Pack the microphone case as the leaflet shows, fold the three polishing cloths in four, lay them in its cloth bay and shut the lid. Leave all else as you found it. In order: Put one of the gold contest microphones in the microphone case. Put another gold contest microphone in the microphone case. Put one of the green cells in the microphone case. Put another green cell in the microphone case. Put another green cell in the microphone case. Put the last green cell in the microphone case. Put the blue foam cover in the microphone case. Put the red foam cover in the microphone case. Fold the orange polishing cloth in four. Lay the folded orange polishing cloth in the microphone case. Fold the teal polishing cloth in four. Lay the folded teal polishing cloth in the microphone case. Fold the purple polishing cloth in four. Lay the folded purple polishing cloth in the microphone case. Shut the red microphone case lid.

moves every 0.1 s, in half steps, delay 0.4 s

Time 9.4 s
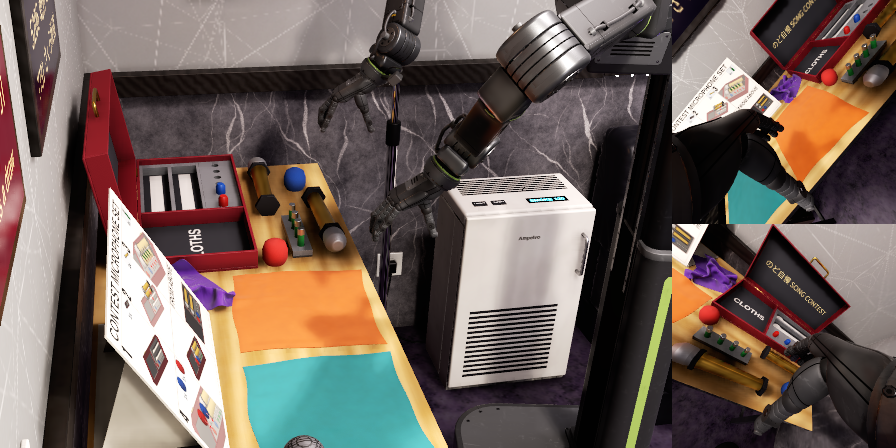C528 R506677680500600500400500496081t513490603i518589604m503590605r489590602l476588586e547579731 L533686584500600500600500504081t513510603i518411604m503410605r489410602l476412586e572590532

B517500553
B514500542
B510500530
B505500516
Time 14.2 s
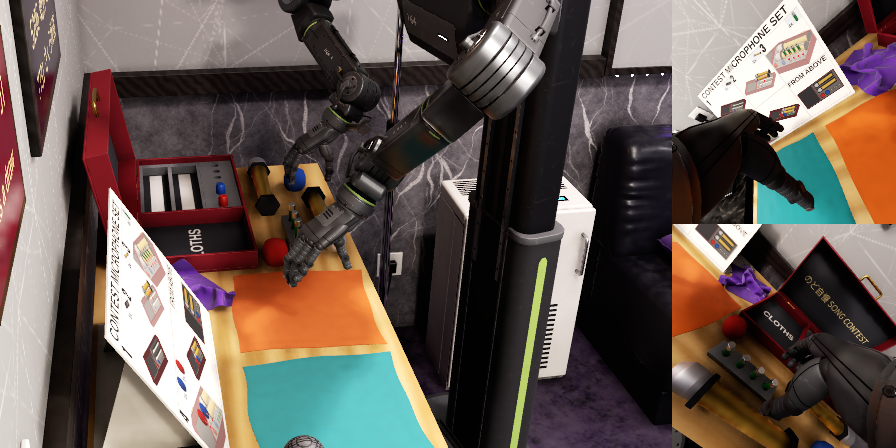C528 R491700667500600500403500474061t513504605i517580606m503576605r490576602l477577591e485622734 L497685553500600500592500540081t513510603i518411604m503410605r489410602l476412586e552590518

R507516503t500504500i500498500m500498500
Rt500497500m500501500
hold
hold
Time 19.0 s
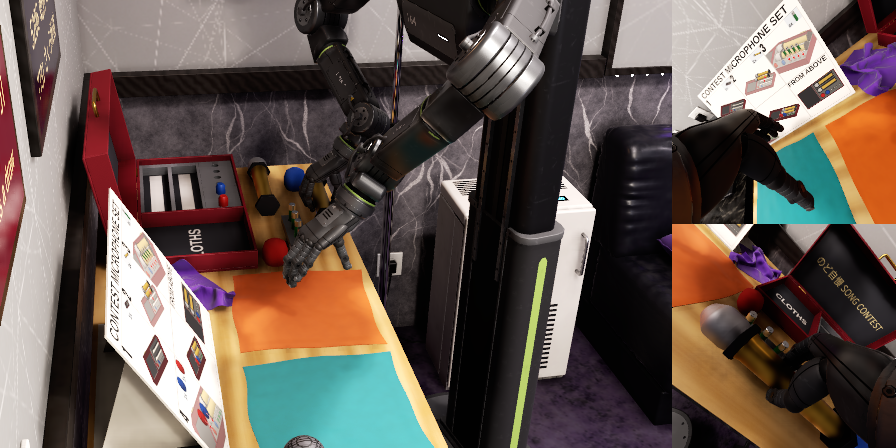C528 R496714669500600500403500475028t514519604i518560605m503559605r490559602l477557592e493631733 L497685553500600500592500540081t513510603i518411604m503410605r489410602l476412586e552590518

R393490537t497529490
R389492540500502500500e482446520
R389490540e483450514
R389490540
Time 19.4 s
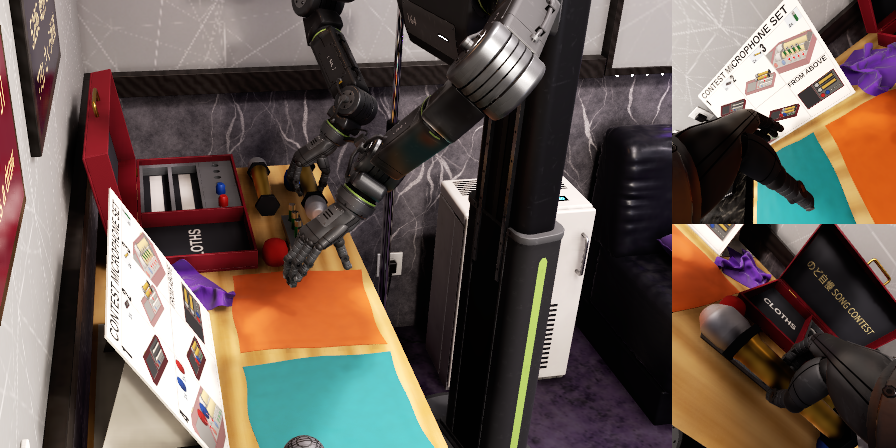C528 R487708672500600500403500475028t514519604i518560605m503559605r490559602l477557592e491624738 L497685553500600500592500540081t513510603i518411604m503410605r489410602l476412586e552590518

R390490539498502501500
R390492539t500529489i499486496l501498499
R390490539
R389490537501502502500
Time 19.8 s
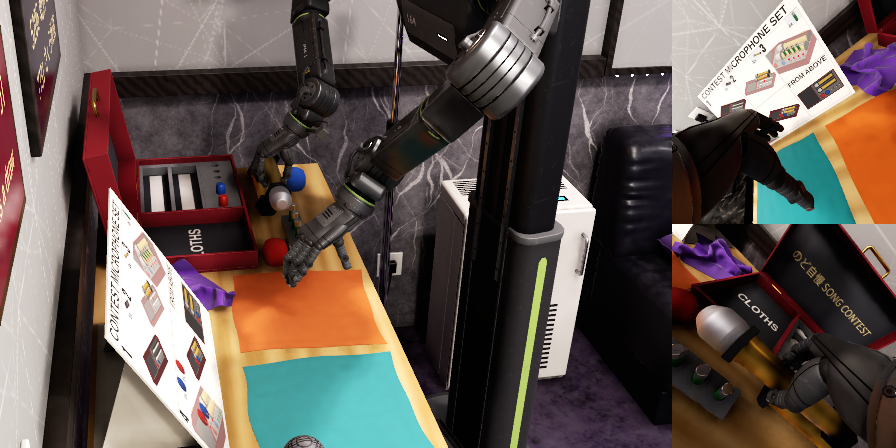C528 R470707679501600500403501476028t512518604i518559605m504559605r490559602l477558592e488614742 L497685553500600500592500540081t513510603i518411604m503410605r489410602l476412586e552590518

R389490537
R389490537l500499500
R390490539
R393494537498502501500e467494472
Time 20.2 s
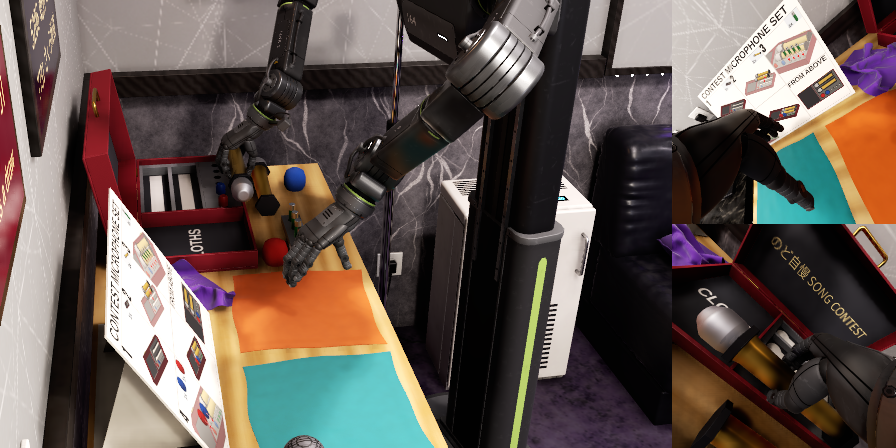C528 R448706687501600500403501477028t512519604i517559605m503558605r490559602l477558592e486609744 L497685553500600500592500540081t513510603i518411604m503410605r489410602l476412586e552590518

R400496532e467498467
R409500523e464504460
R420506515501502502500
R433516506
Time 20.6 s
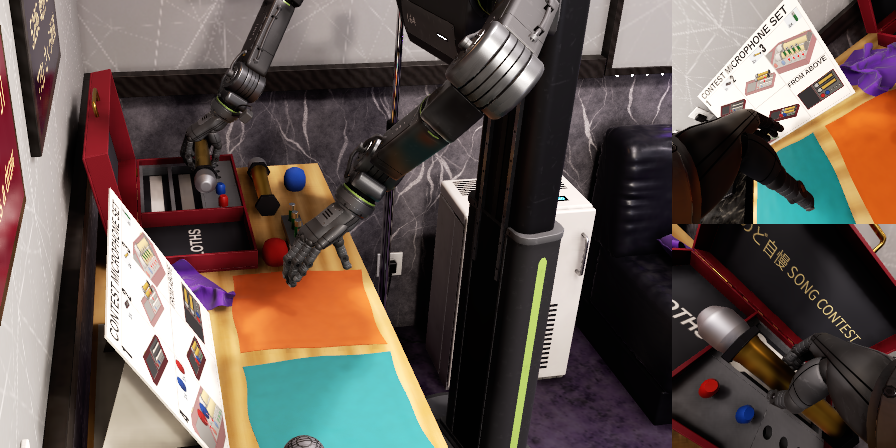C528 R428705694501600500403501477028t512519604i517559605m503558605r490559602l477558592e483607742 L497685553500600500592500540081t513510603i518411604m503410605r489410602l476412586e552590518

R444522498
R451526490
R457526489
R471518491
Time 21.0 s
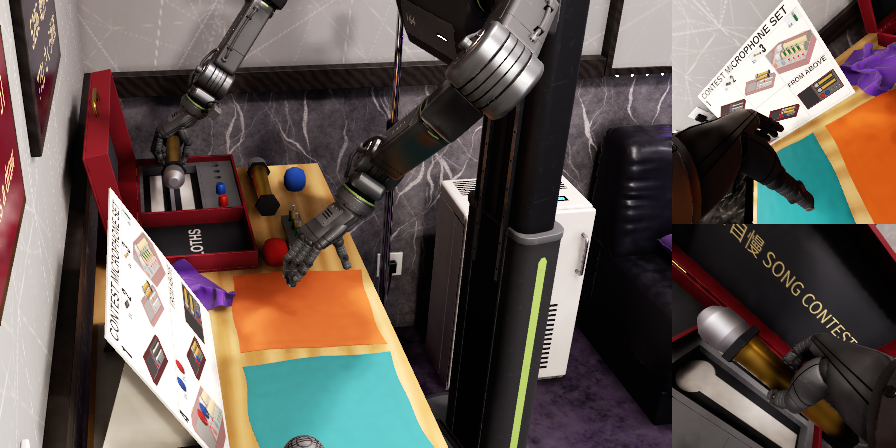C528 R412706698501600499402501478028t512519604i517559605m503558605r490559602l477558592e477607735 L497685553500600500592500540081t513510603i518411604m503410605r489410602l476412586e552590518

hold
hold
hold
hold
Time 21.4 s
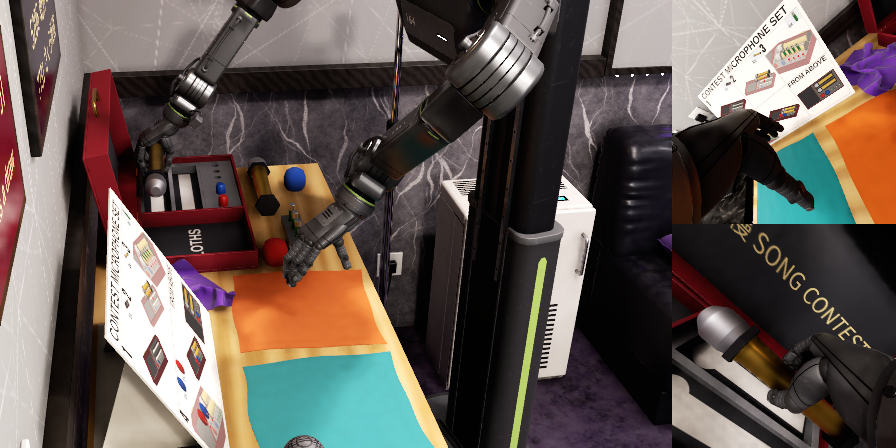C528 R403712697501600500402501478028t512519604i517559605m503558605r490559602l477558592e472612726 L497685553500600500592500540081t513510603i518411604m503410605r489410602l476412586e552590518

hold
hold
hold
Rt501529489m500491496r500497500l500499500
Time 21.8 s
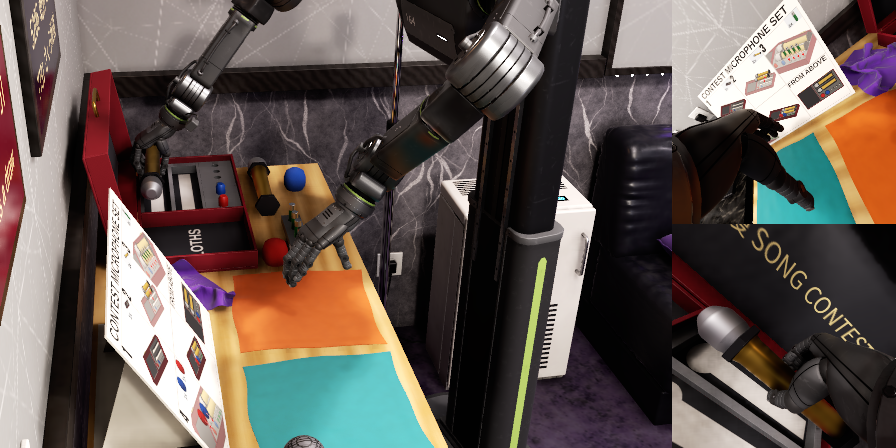C528 R402712697500600500402500478028t512519604i517559605m503558605r490559602l477558592e471613723 L497685553500600500592500540081t513510603i518411604m503410605r489410602l476412586e552590518

R504496499
hold
Rr500495499l500498500
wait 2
R512512499498496494500
R513520501497492490500
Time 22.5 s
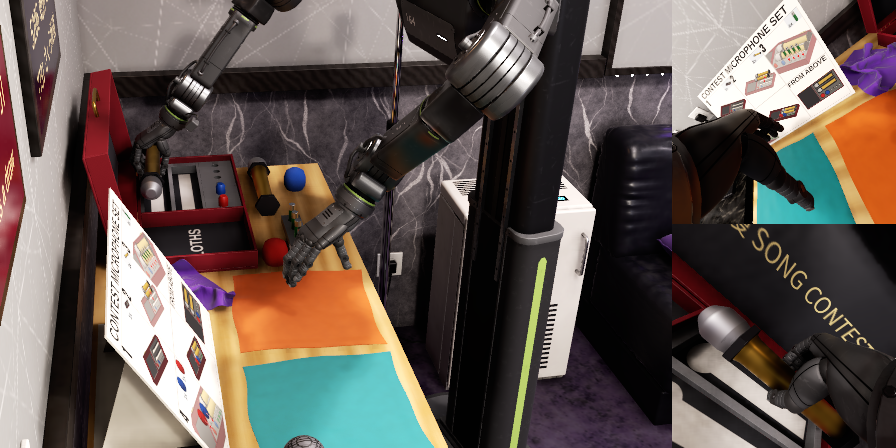C528 R402712697500600500402500478027t512519604i517559605m503559605r489559603l476558592e471613723 L497685553500600500592500540081t513510603i518411604m503410605r489410602l476412586e552590518

R511526502499490488500
R505520504500492490500
R504516502
R503512500
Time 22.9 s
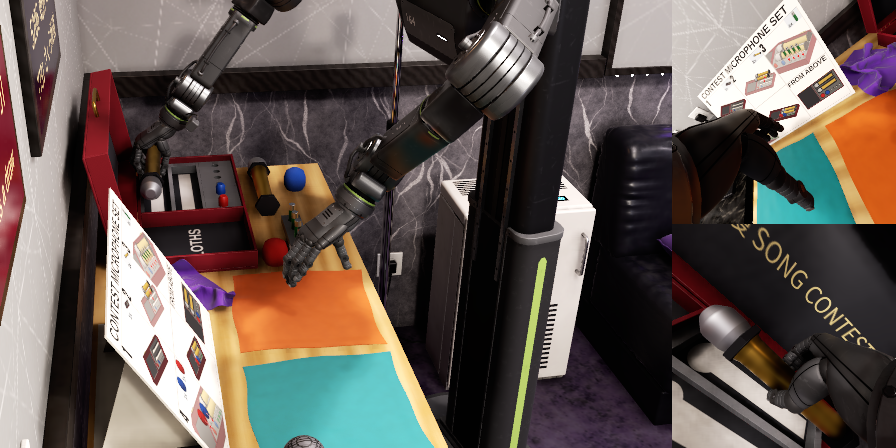C528 R403713697501600500402501478027t513519604i517559605m503559605r489558602l476558592e470613722 L497685553500600500592500540081t513510603i518411604m503410605r489410602l476412586e552590518

R504514499
R504516499
R504518499
R503520500
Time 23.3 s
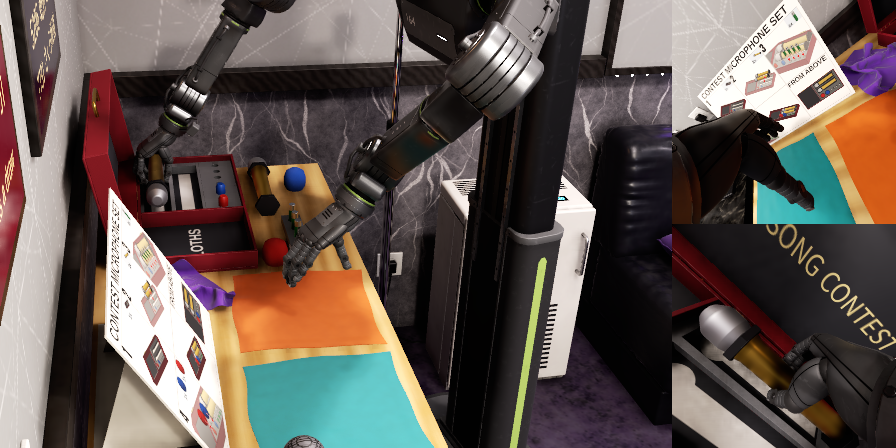C528 R404717697507600499404507473027t513519604i517559605m503559605r489558602l476558592e466613714 L497685553500600500592500540081t513510603i518411604m503410605r489410602l476412586e552590518

hold
hold
Rt503530489m501494498r501496499l501498500
hold
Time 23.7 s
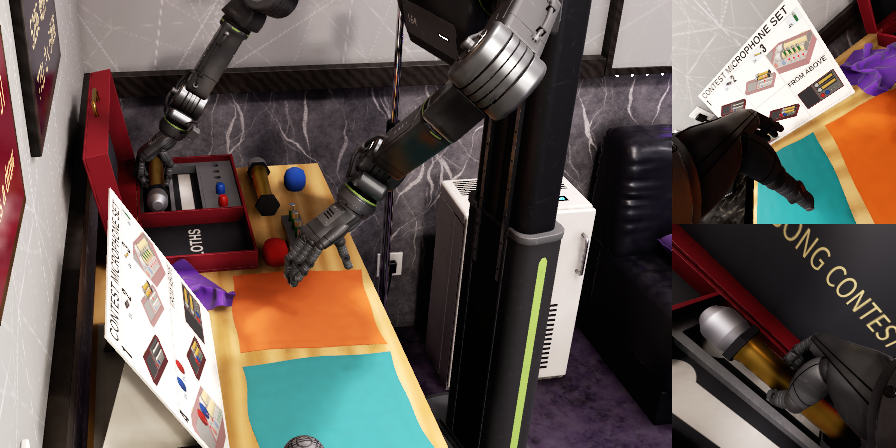C528 R404720697507600499404507473027t513519604i517559605m503557604r489558602l476557592e467616711 L497685553500600500592500540081t513510603i518411604m503410605r489410602l476412586e552590518

R503508500
hold
R504508499
hold
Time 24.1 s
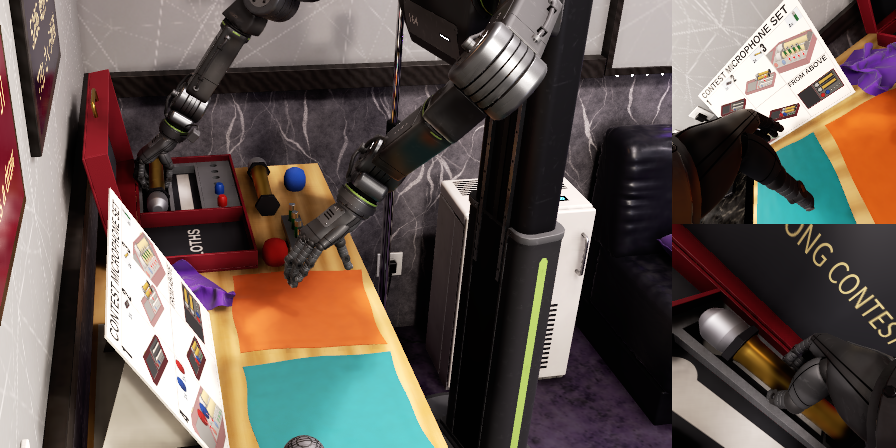C528 R404721697507600499404507473027t513519604i517559605m503557604r489557602l476557592e467617709 L497685553500600500592500540081t513510603i518411604m503410605r489410602l476412586e551590518

Rt501528490i500485496m500493498r500496499
hold
hold
hold
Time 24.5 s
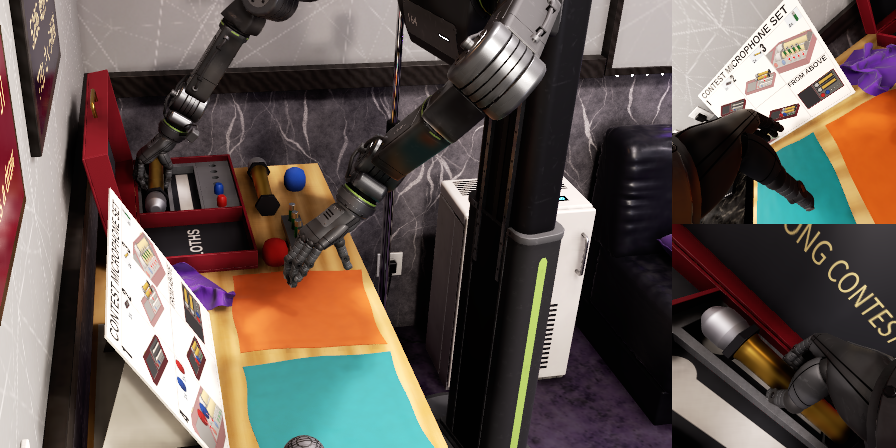C528 R403721697508600499404507473026t514519604i517559605m504557605r490557602l477557592e467617709 L497685553500600500592500540081t513510603i518411604m503410605r489410602l476412586e551590518

hold
hold
hold
hold
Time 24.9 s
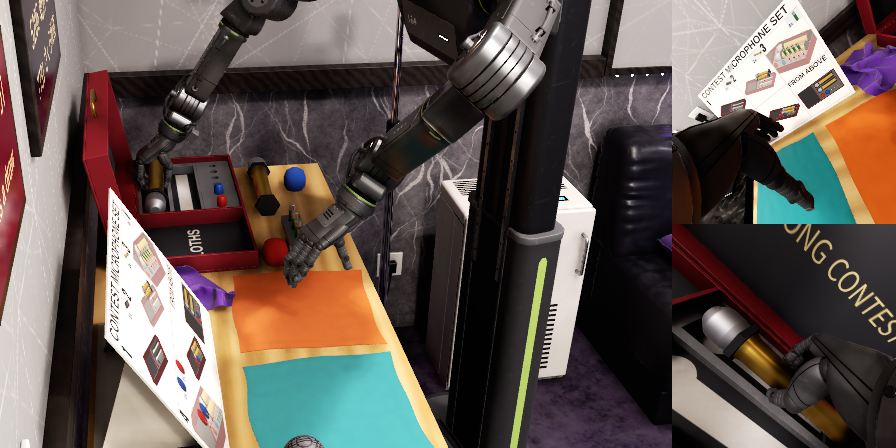C528 R404721697508600499404508473026t515520604i517559605m504558605r490557602l477557592e466617709 L497685553500600500592500540081t513510603i518411604m503410605r489410602l476412586e552590518

Rt499527491m500492497
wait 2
R504504502
R504498502
R501494502501500502500
R501490502
R500488500500498503500
R500490500500496503500
R500492497501494502500
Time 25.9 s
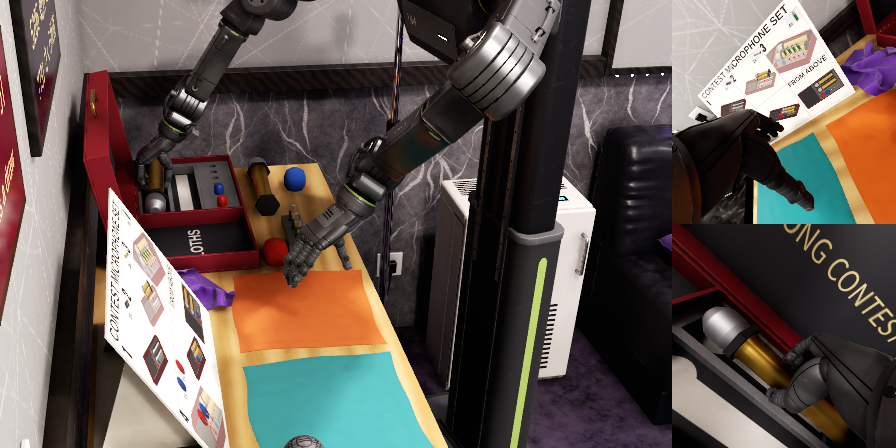C528 R404721697508600499404508473026t515520604i517559605m504557605r490557602l477557592e466616709 L497685553500600500592500540081t513510603i518411604m503410605r489410602l476412586e552590518

R500494497500492500500t498527491i501485496l500499500
R499496496500492500500
R498496497500492500500
R499498498498494501500
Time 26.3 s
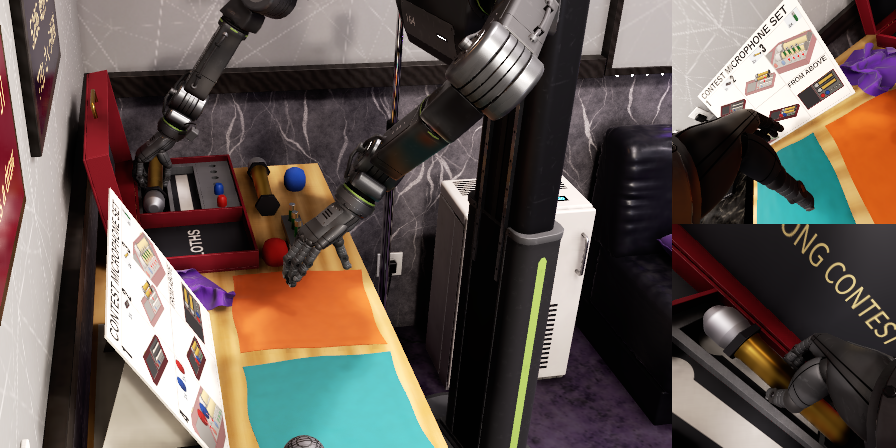C528 R403720697507600500404507472026t515519604i517559605m503557605r490557602l477556592e467615711 L497685553500600500592500540081t513510603i518411604m503410605r489410602l476412586e552590518

R500500497497496500500t499527491i500488496m500494497r500497499
R500504497494500499500t499526492i499489497m500495498e505516494
R500506497e507518493
R502508499496500498500t499526491e507520493
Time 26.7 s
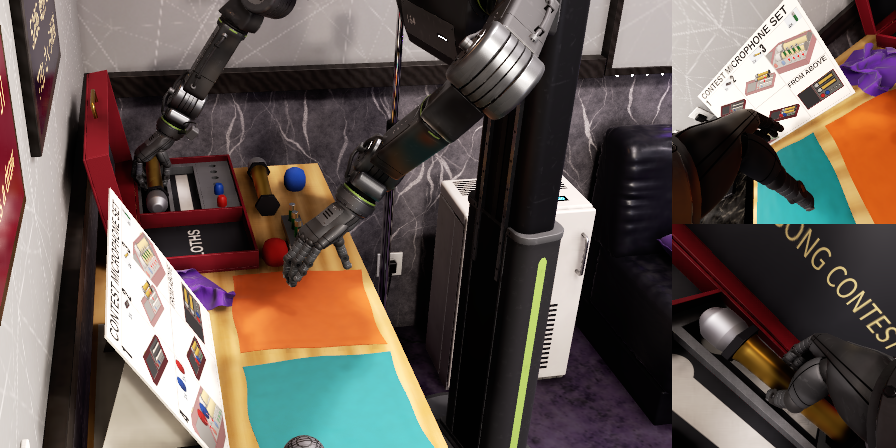C528 R403720697507600501406507468026t514518604i518558605m503556605r490556602l477557592e466616709 L497685553500600500592500540081t513510603i518411604m503410605r489410602l476412586e552590518

R502508499496500498500r500499500
R502510499495500496500
R500510500495500496500t500529490i500487496r500498500
R500510500
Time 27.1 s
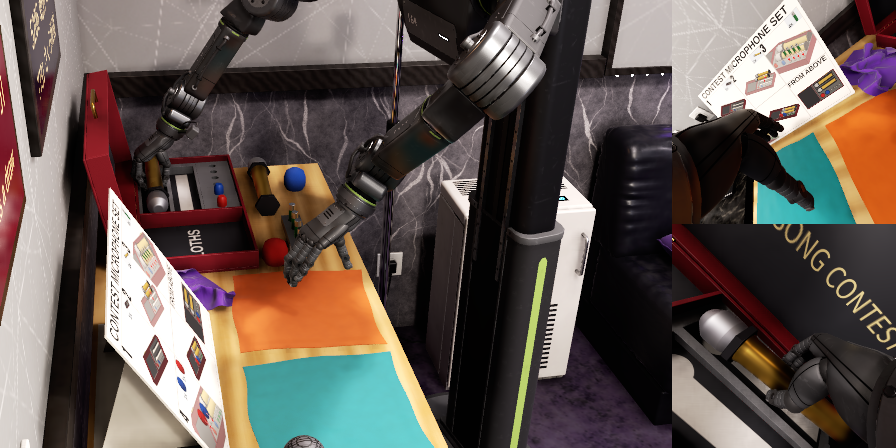C528 R402720697507600498406506467026t513518604i517558605m503555604r489555602l477556592e467617709 L497685553500600500592500540081t513510603i518411604m503410605r489410602l476412586e552590518

R502510499t503530489r500497499
Rt502529490i500488497r501497499
Rt502527491i500489497
hold
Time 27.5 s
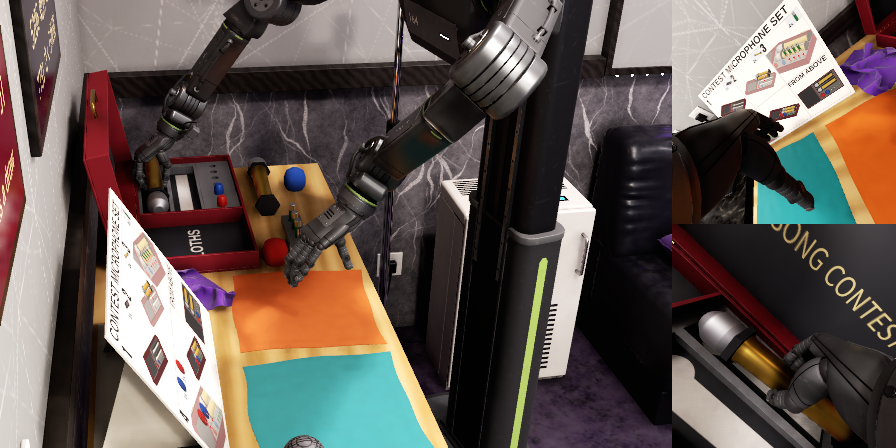C528 R402720697507600496406505466025t513518604i517558605m503555604r489555602l477556592e468619708 L497685553500600500592500540081t513510603i518411604m503410605r489410602l476412586e551590518

Rt501525492i500490497m500498499l500501500
R502506499t500524492m500499499
R503502498499500498500t500523493i500491498
R505500497
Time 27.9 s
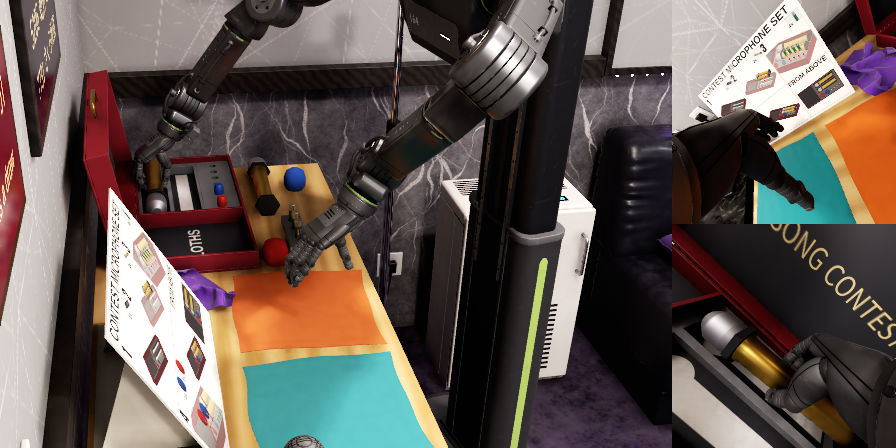C528 R402720697506600495406504466025t515518604i517557605m503554604r490553601l477556592e468620708 L497685553500600500592500540081t513510603i518411604m503410605r489410602l476412586e551590518

R505496497500498500500
R505494497
Rt499519495i500492498l500499500
Rt499508499i500496499m500499500r500499500
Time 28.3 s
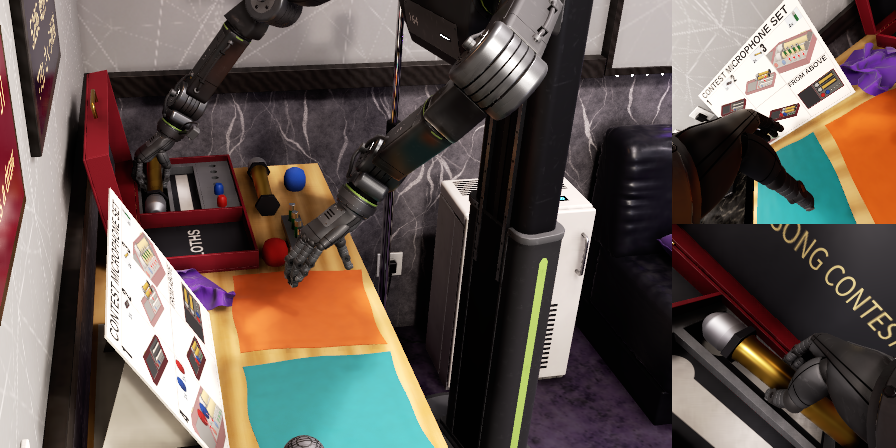C528 R402720697506600495406504467025t515518604i517557605m503554604r490553601l477556592e468620709 L497685553500600500592500540081t513510603i518411604m503410605r489410602l476412586e551590518

Rt500499500i500501500m500501500r500501500l500501500
Rt500498500i500501500m500501500r500502500l500503500
Rt500498500i500502500m500502500r500503500l500504500
Ri500502500m500503500r500503500
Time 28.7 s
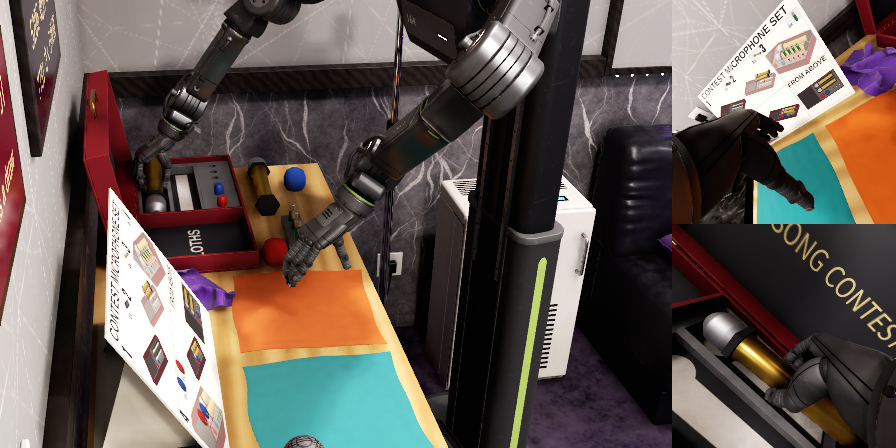C528 R403720696506600495406504466025t515519604i517558605m503555604r490553601l477556592e468618711 L497685553500600500592500540081t513510603i518411604m503410605r489410602l476412586e551590518

Ri500502500m500504500l500502500
R504496499t499497499i500504500m500509500r500508500l500508500
Rt498498499m501511501l500507500
Ri501502500m501513501r500507501
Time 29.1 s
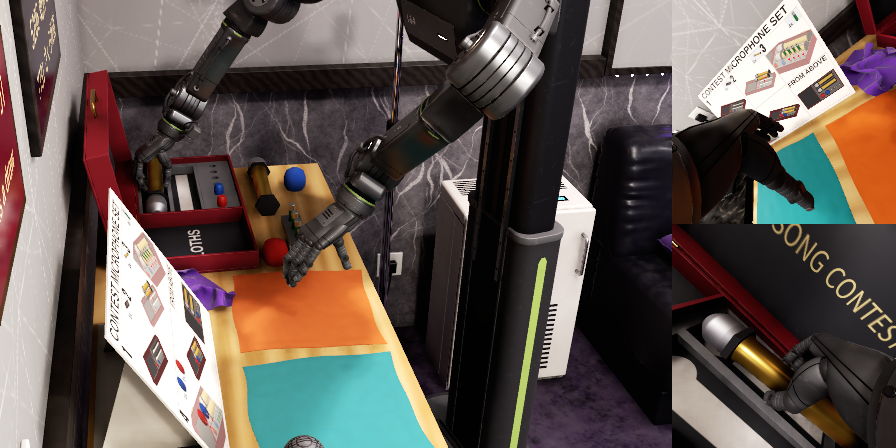C528 R403720696506600495406504466030t515515604i517560605m503555604r490555601l477558592e468618711 L497685553500600500592500540081t513510603i518411604m503410605r489410602l476412586e552590518

Rt498501500m501513502r499505501
Rt499502501m501513502r499504501
Rm500513502
R499500498500500500500m500513501r499503500
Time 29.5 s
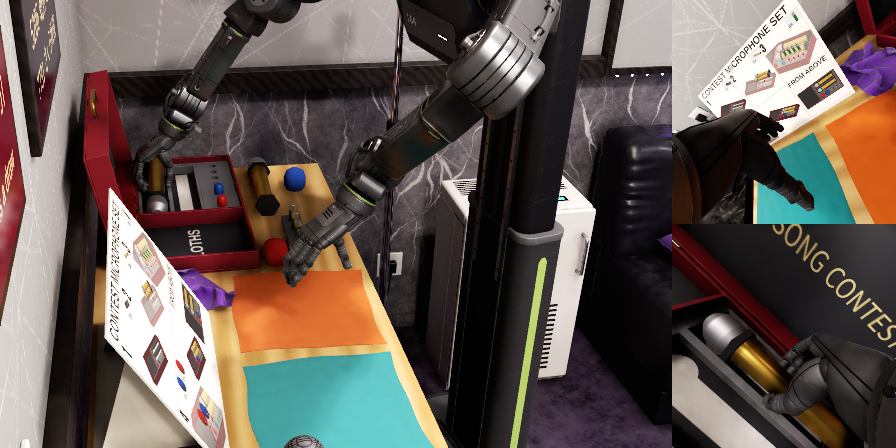C528 R403720696506600495406504466036t514512604i517564605m503558603r490561601l477565592e468618712 L497685553500600500592500540081t513510603i518411604m503410605r489410602l476412586e552590518

Rm500514501
hold
Rm500515502r500502500
Rm500516502
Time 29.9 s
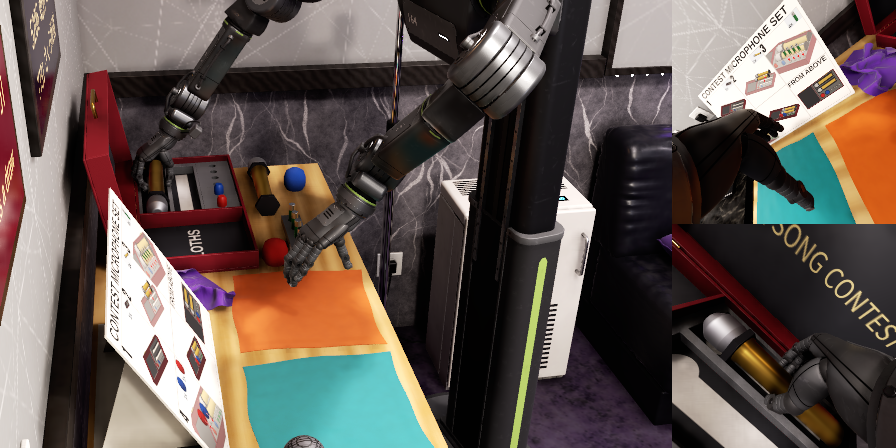C528 R404720697506600495406504466037t513513605i518564605m504561604r490565602l477567592e468618712 L497685553500600500592500540081t513510603i518411604m503410605r489410602l476412586e551590518

hold
Rm499516501r500501500
Rm499516501
R498498497t500499500i500501500m499518500r500501500l500501500
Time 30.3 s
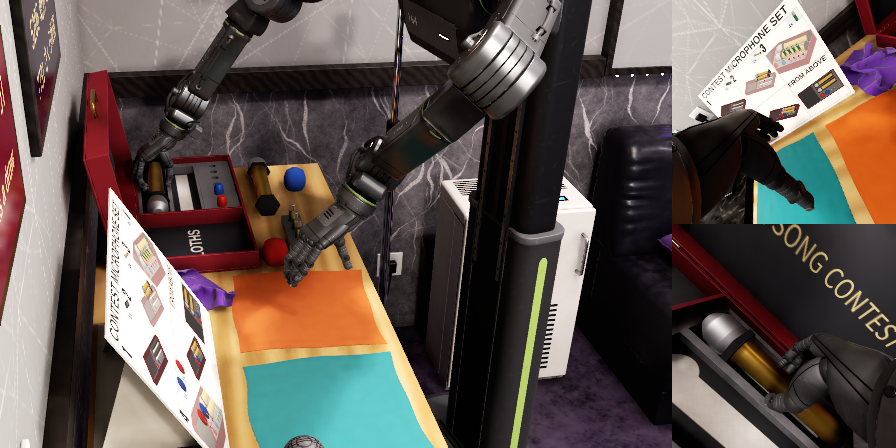C528 R404720697506600496406504466036t513514605i518564605m504561605r489566602l477567592e468618712 L497685553500600500592500540081t513510603i518411604m503410605r489410602l476412586e551590518

R500484497t500498500i500502500m499519500r500502500l500502500
R502466499t500499500i500501500l500501500
R508454501t500498500i500502500m499520499r500502500l500502500
R518458504500496500500r500501500
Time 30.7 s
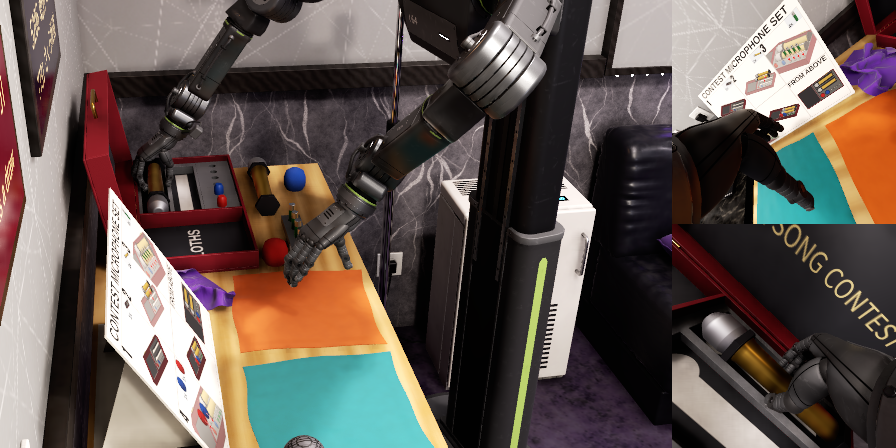C528 R404720697505600496406504466037t513514605i518565605m504562605r489566602l477567592e468618712 L497685553500600500592500540081t513510603i518411604m503410605r489410602l476412586e551590518

R525464507500484500500m500497500
R527470507498470501500m501488501
R529478509498460501500m501486500
R530486508498454501500
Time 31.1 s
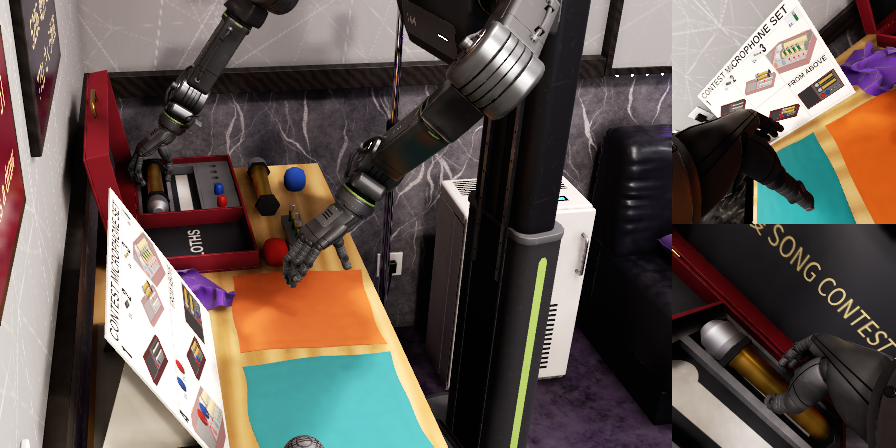C528 R403715696506600496406504466047t513513605i518566605m503579605r489568602l477568592e467613716 L496685553500600500592500540081t513510603i518411604m503410605r489410602l476412586e551590518

R529490509500454503500
R531492510501454502500
R531492510500454503500e507500513
R533492511498454501500e509506513
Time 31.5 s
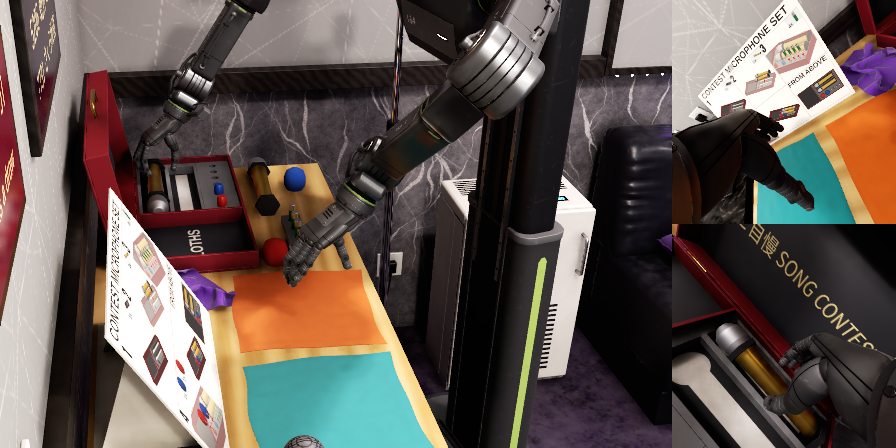C528 R407710698505600496412503453046t513512605i518568605m503572606r489568602l477569592e468607723 L497685553500600500592500540081t513510603i518411604m503410605r489410602l476412586e552590518

R531492512498454501500e512508513
R533492511500456503500e508506511
R531492510500456503500e507508510
R531492510500456503500e509506509
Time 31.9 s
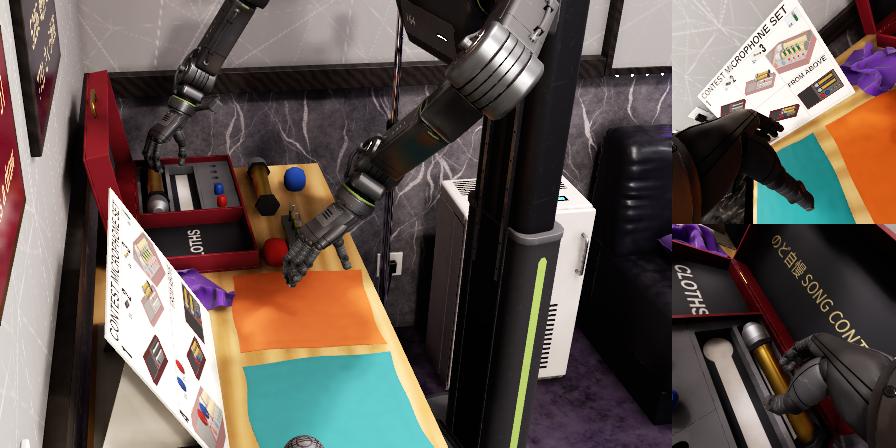C528 R412709699505600498429502430044t513512605i518568605m504568605r489568602l477569592e469605725 L497685553500600500592500540081t513510603i518411604m503410605r489410602l476412586e552590518

R530492511501454502500e505506504
R530490511501454502500
R531492510500454500500
R531492510498456501500
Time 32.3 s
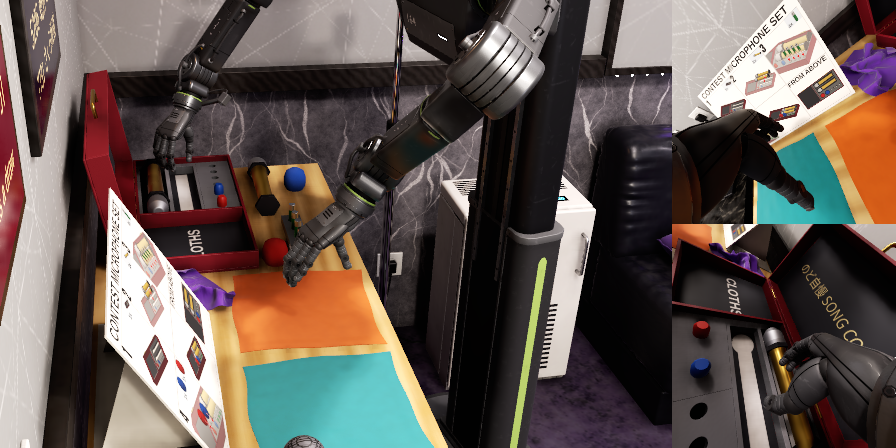C528 R418708701504600498450500413044t513512605i518568605m504568605r489568602l477569592e471606728 L497685553500600500592500540081t513510603i518411604m503410605r489410602l476412586e552590518

R531492510500456503500
R531492510500456503500
R531494510500454503500
R533496511500454503500
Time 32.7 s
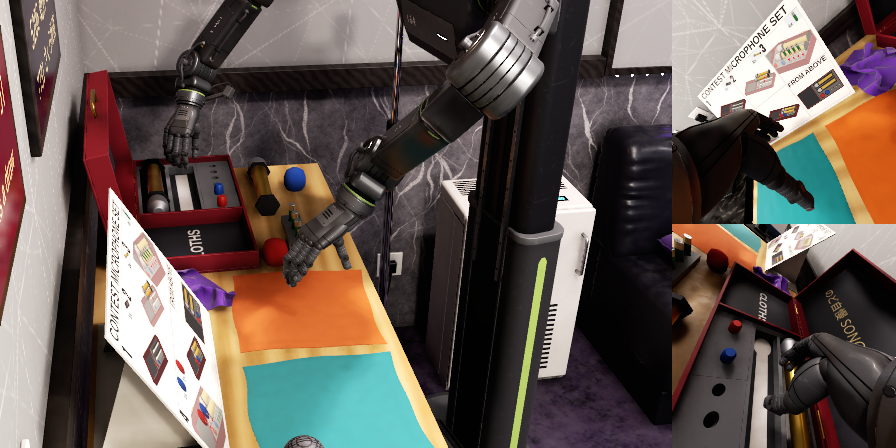C528 R423706703503600500477500403044t513512605i518568605m504568605r489568602l477569592e472606729 L497685553500600500592500540081t513510603i518411604m503410605r489410602l476412586e552590518

R533496511500454500500
R533496511500454500500t500499500l500501500
R531496510500454500500
R533498508500456500500i500501500
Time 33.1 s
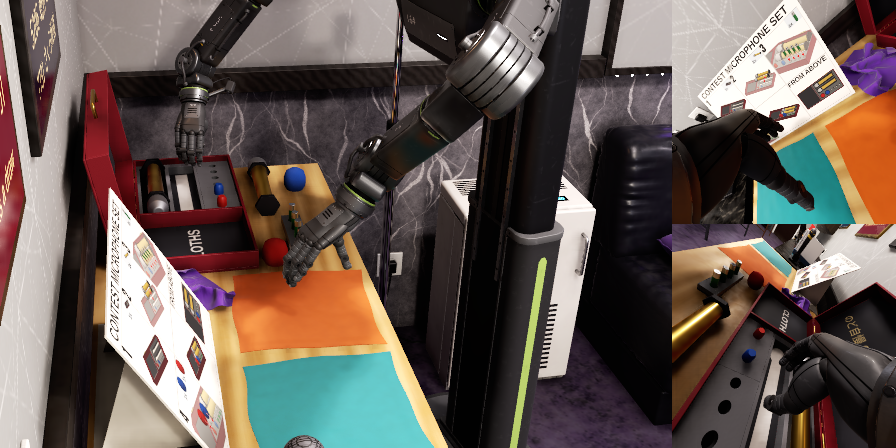C528 R428705704501600500504500400044t513512605i518568605m504568605r489568602l477569592e472606729 L497685553500600500592500540081t513510603i518411604m503410605r489410602l476412586e552590518

R534500510500456500500
R534500510500454500500m500501500r500501500e500506497
R534500510500454500500
R534502510500454500500t500499499i500501500l500501500
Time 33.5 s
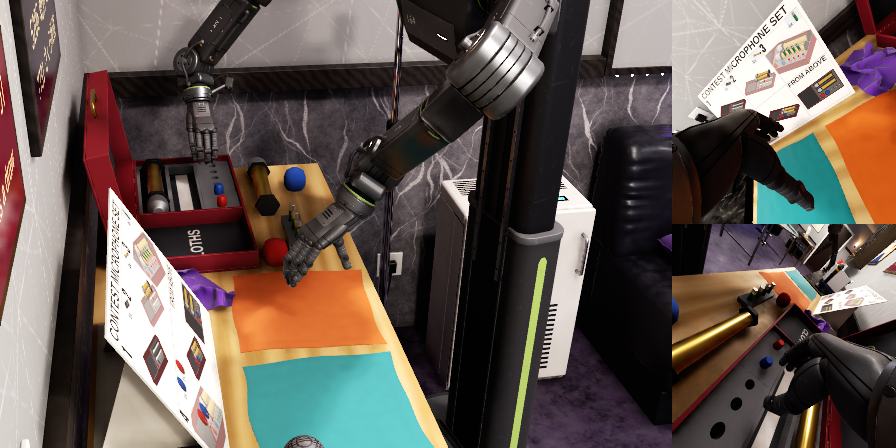C528 R433705706500600500532500405044t513511605i518568605m504568605r489568602l477570592e471606728 L497685553500600500592500540081t513510603i518411604m503410605r489410602l476412586e552590518

R534502510500456500500
R534502510500454500500t500499500r500501500
R534502510500454500500
R534504510500454500500t500499500i500501500m500501500
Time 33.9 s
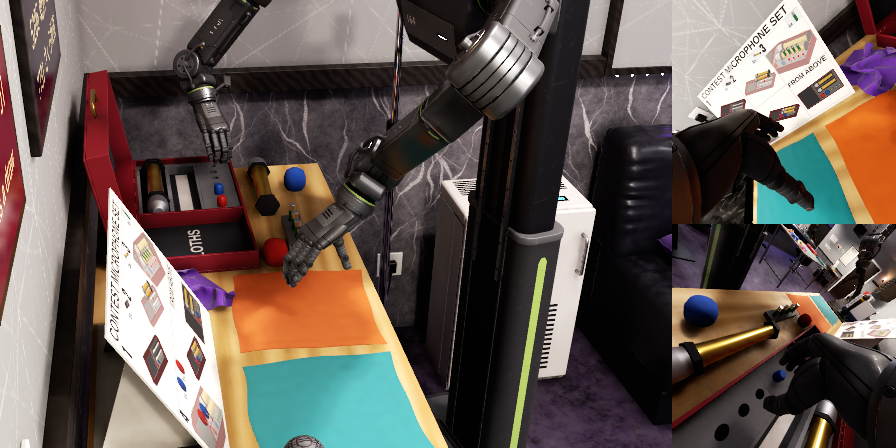C528 R439705708500600500556500417045t513511605i518568605m504569605r489569602l477570592e471606728 L497685553500600500592500540081t513510603i518411604m503410605r489410602l476412586e552590518

R535504512502456499500t500499500
R535504512502456499500l500501500
R534502510500454500500e502498503
R534502510500454500500t500499500m500501500r500501500e505502507
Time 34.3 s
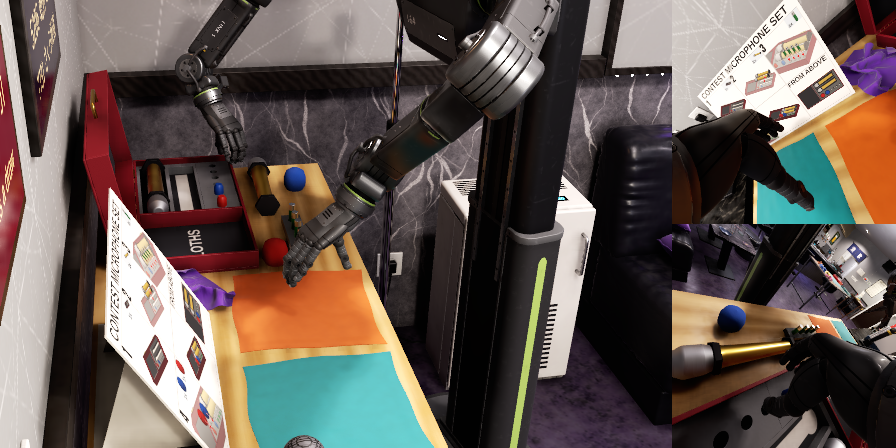C528 R444706710500600500577500436047t512510604i518569605m504569605r489570602l477572592e471606728 L497685553500600500592500540081t513510603i518411604m503410605r489410602l476412586e552590518

R531504510500454500500
R529506509500456500500
R525508507500456500500
R522508507500458500500
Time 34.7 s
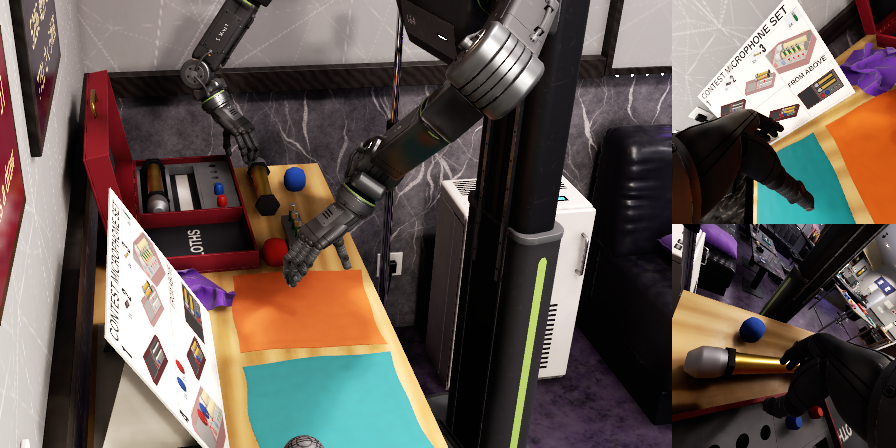C528 R450707712500600500592500460049t512509604i518570605m504570605r489570602l477572592e471605728 L497685553500600500592500540081t513510603i518411604m503410605r489410602l476412586e552590518

R518510504500458500500
R514512502500458500500
R508514501500458500500
R508516501500460500500e498516487
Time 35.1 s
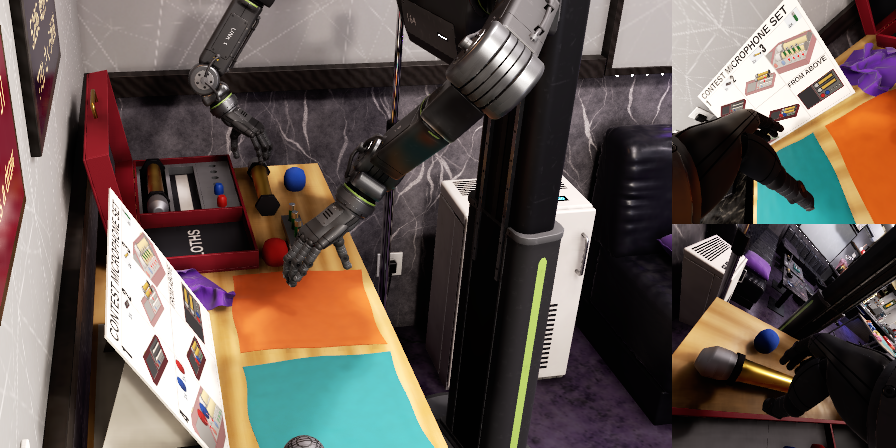C528 R455708713500600500599500486049t512508604i518570605m504570605r489571602l477573592e471605729 L497685553500600500592500540081t513510603i518411604m503410605r489410602l476412586e552590518

R506512501500470500500
hold
hold
hold
